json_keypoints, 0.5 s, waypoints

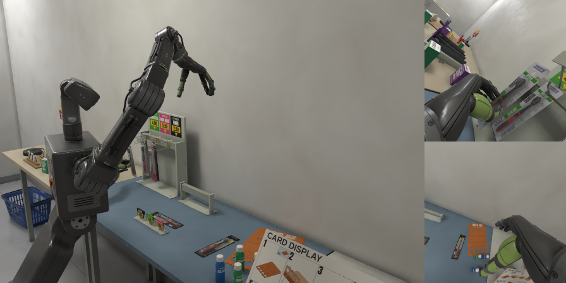R 439 -118 652, 0 0 -100, 100 0 0, 96, tips 15 -12 123, 21 106 124, 4 106 125, -13 107 122, -28 104 102. L 406 744 144, 97 26 3, 26 -96 -11, 17, tips 16 -31 124, 21 -64 125, 5 -63 125, -13 -58 122, -27 -60 110. Base. Camera -167 -1473 863, 43 86 -26, 89 -45 -1
{"right": {"points": [439.4, -117.5, 771.6, 381.1, -117.4, 651.8, 497.1, -117.6, 651.5], "thumb": [14.9, -12.0, 123.1], "index": [21.1, 105.6, 124.2], "middle": [3.9, 106.3, 125.3], "ring": [-12.6, 106.7, 121.6], "little": [-28.2, 104.3, 102.2]}, "left": {"points": [289.7, 713.2, 140.8, 410.4, 726.7, 141.9, 400.7, 762.2, 146.0], "thumb": [15.5, -31.3, 124.0], "index": [21.2, -64.0, 125.5], "middle": [4.6, -62.7, 125.4], "ring": [-12.5, -58.2, 121.7], "little": [-27.1, -59.6, 109.5]}, "base": [0.0, 0.0, 0.000]}

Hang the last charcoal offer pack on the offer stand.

{"right": {"points": [440.7, -118.2, 771.2, 382.3, -118.1, 651.4, 498.3, -118.3, 651.0]}, "left": {"points": [332.8, 722.7, 144.7, 452.9, 738.4, 146.1, 444.2, 770.0, 149.7], "thumb": [15.4, -33.7, 123.5], "index": [21.1, -62.0, 124.7], "middle": [3.7, -61.2, 124.9], "ring": [-12.2, -57.5, 121.6]}, "base": [-0.3, -1.2, 0.000]}
